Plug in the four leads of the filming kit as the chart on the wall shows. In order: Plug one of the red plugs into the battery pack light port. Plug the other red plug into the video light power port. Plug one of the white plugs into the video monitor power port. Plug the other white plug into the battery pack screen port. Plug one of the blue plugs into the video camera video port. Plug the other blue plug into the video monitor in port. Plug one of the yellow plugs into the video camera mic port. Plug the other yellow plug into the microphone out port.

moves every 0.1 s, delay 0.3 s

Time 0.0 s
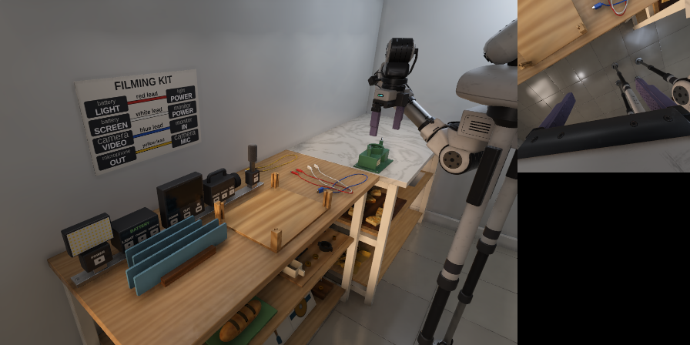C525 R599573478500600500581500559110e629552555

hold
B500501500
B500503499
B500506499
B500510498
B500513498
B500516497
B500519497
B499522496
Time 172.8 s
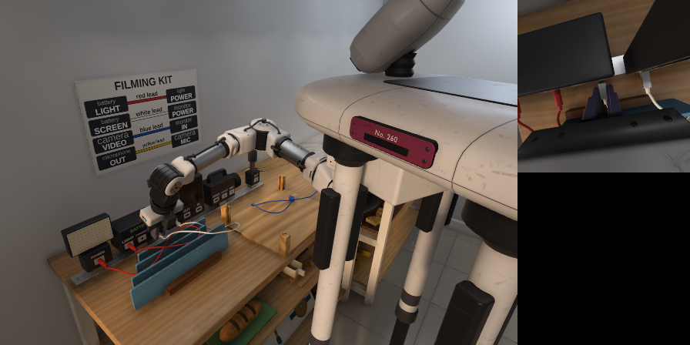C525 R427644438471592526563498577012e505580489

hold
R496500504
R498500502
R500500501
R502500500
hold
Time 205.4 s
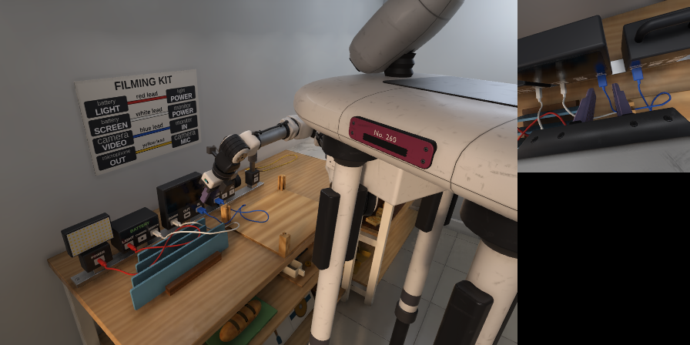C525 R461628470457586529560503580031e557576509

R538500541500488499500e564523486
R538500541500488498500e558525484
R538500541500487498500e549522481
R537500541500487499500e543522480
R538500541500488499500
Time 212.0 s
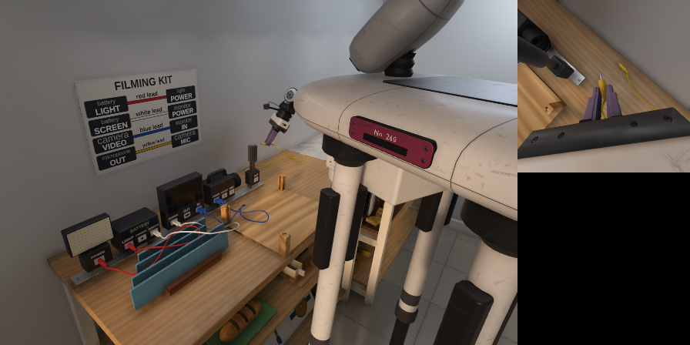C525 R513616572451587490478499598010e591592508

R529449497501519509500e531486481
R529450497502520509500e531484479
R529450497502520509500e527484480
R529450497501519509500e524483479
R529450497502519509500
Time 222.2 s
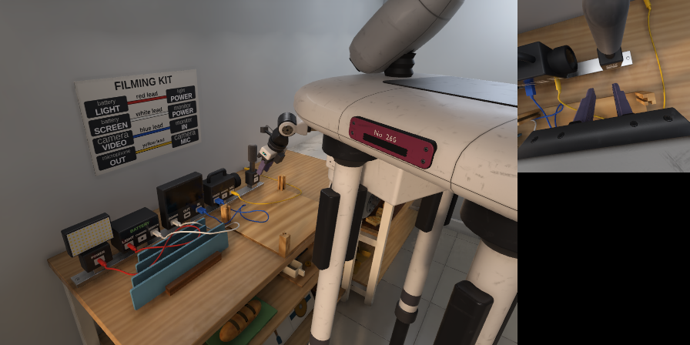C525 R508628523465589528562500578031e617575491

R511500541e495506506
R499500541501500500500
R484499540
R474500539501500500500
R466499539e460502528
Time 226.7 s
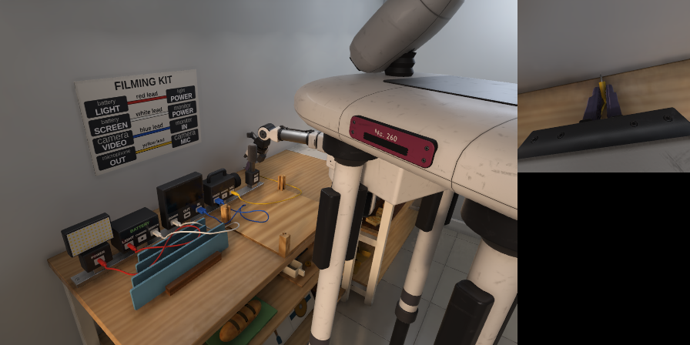C525 R490654585463588529562500579010e581598510

R532459475500501500500
R533461472
R532467469e536480479
R531475464499500499500
R531481459
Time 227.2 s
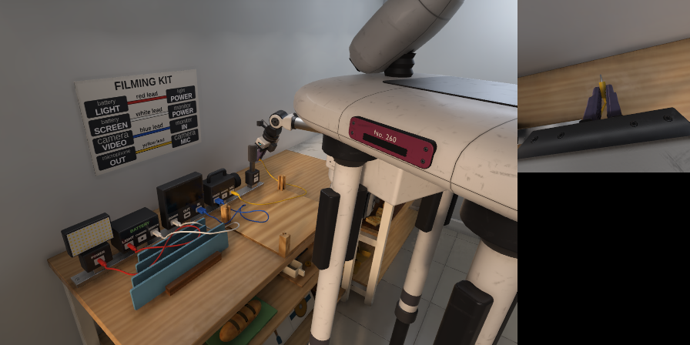C525 R503636575463588530563500578010e598587505

R531489454e538492471
R528494451e538493468
R515500449e528494474
R501506451e518495482
R487511459
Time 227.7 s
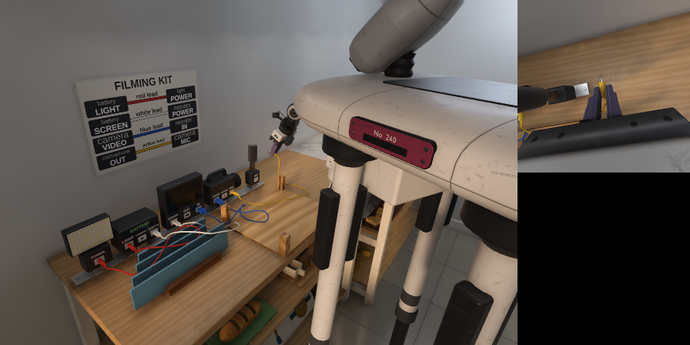C525 R519623556464588530563500577010e617580492

R480513468
R479512484
R484509497
R491505503
hold
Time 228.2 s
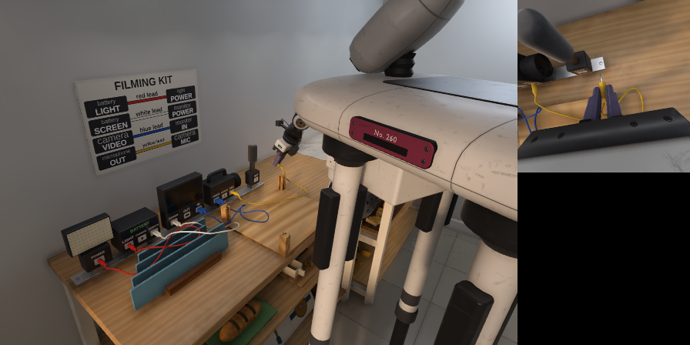C525 R519626533464588530563500577010e625578485

hold
hold
hold
hold
hold
R495509496
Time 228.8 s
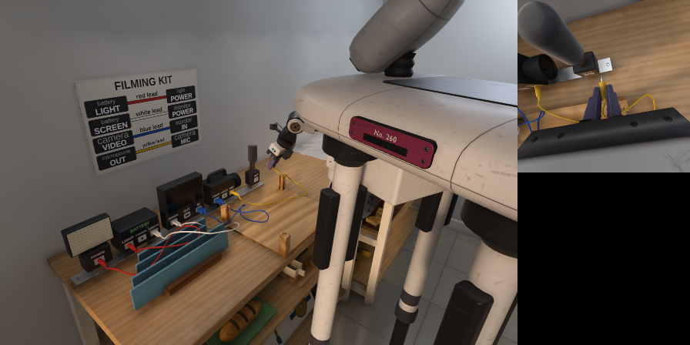C525 R514629533464588530563500578010e621578488

R490519491e496503505
R487527488e492506508
R486528488501500501500e491510509
R487523492e491510509
R491516497
R494508501
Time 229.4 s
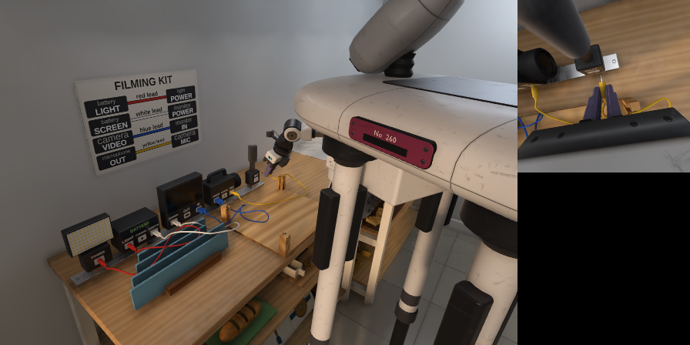C525 R510637529464588530563500578010e620580490

R496503503
R495500504
R495500504
R494500505
R494499505
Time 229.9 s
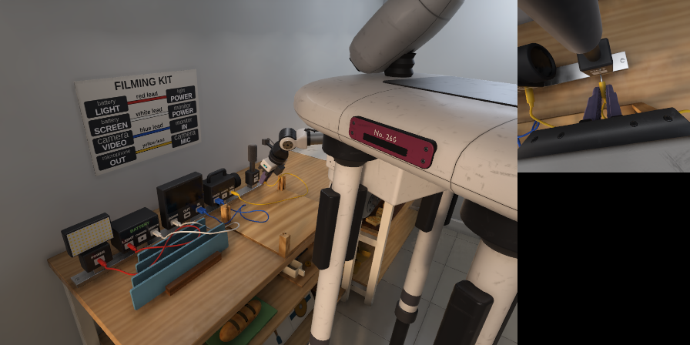C525 R506643529463588530563500578010e616583493

R494499506
R493499506
R493499507
R492499508
R493499506
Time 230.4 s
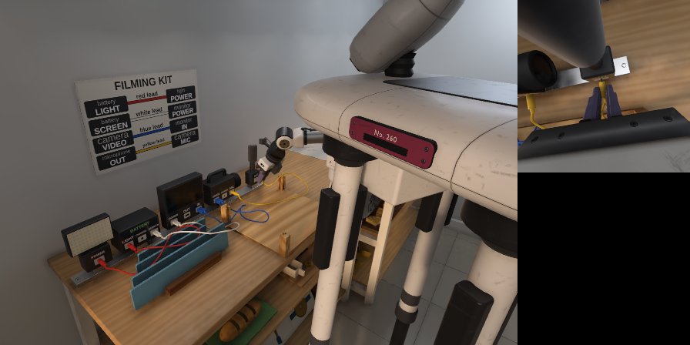C525 R504643530464588529563500578010e614584495

hold
hold
R497499504
R498499502
R500499501
R501499499
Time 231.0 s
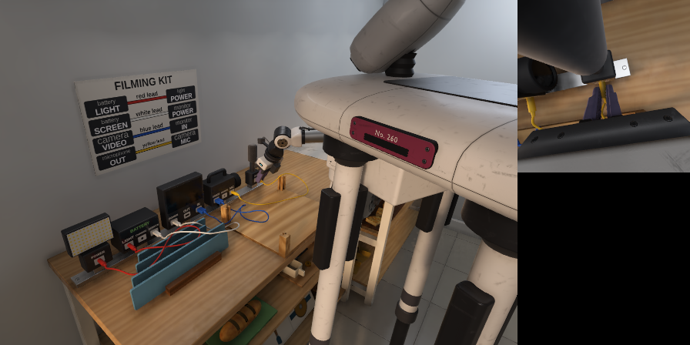C525 R503643531464589529563500577010e612584497

R501499499e502498498
Re502496498
R501499499500500500500
hold
R501499499500500500518
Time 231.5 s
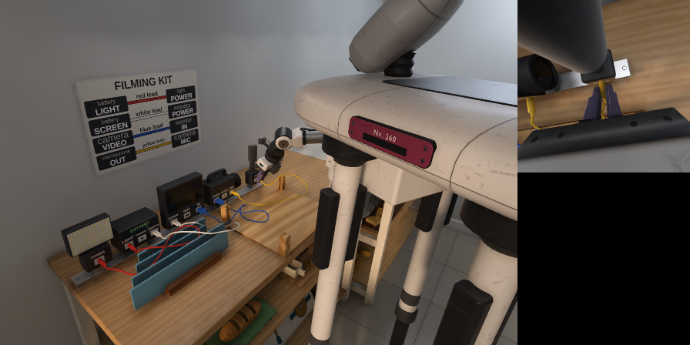C525 R503643531463588530563500578010e613584496

hold
hold
hold
hold
hold
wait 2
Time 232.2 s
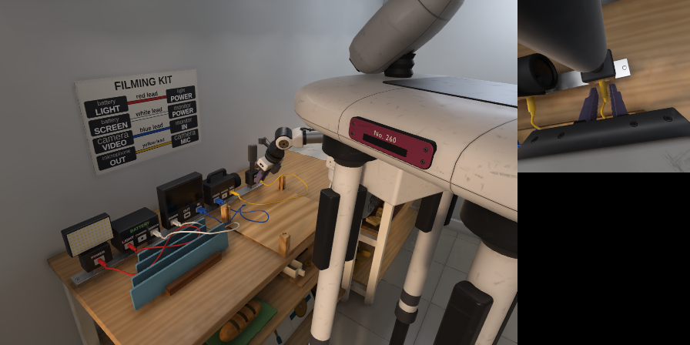C525 R503643531463588530563500578028e613583496

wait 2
R501498500
R504492497
R508484494
R513475489
R519470484
R526468478e523484475
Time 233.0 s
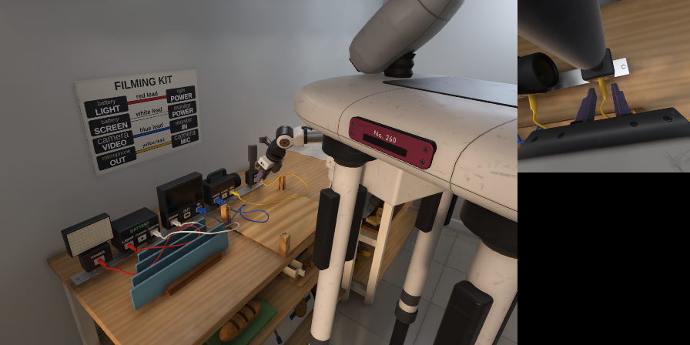C525 R504640530463588530563500577028e614582495

R529470476e527484470
R528473477
R524477480
R519482484
R513488489
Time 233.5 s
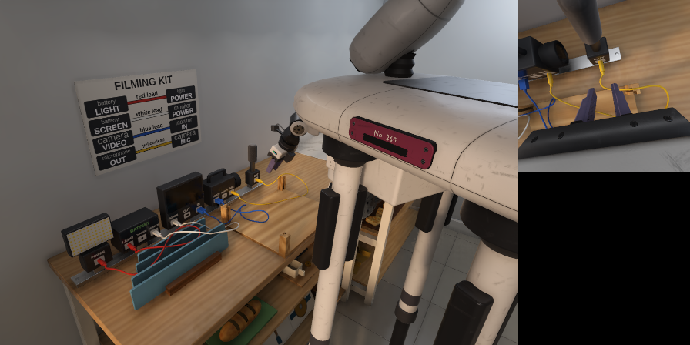C525 R516625520463588531563500577028e624576484

R506494495
hold
R500500500
hold
hold
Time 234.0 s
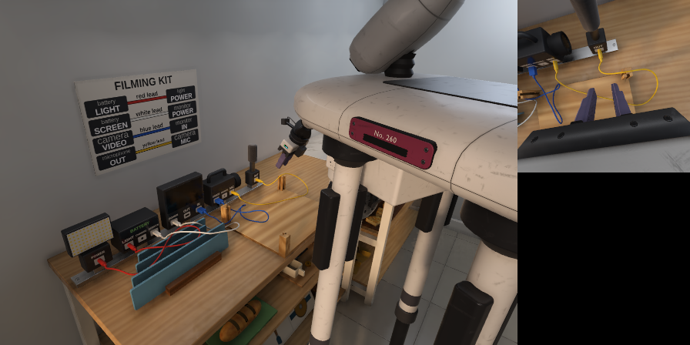C525 R523618514463588530563500577028e632574475

hold
hold
hold
hold
hold
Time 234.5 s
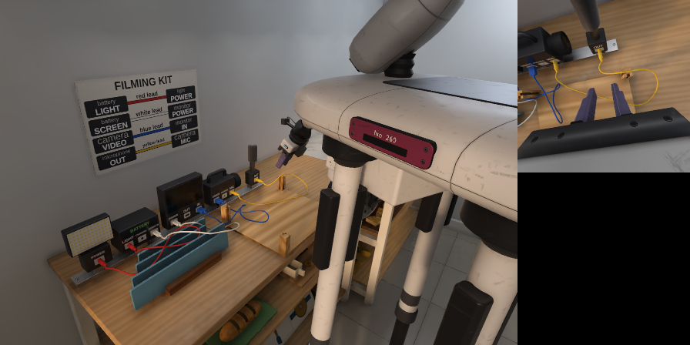C525 R523618514463588530563500577028e632574475

hold
hold
hold
hold
hold
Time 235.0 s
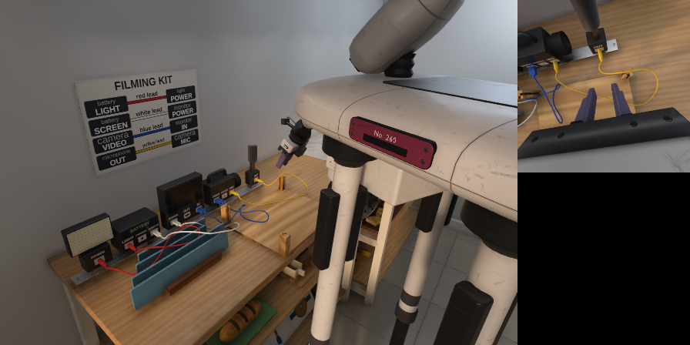C525 R523618514463588530563500577028e632574475

done
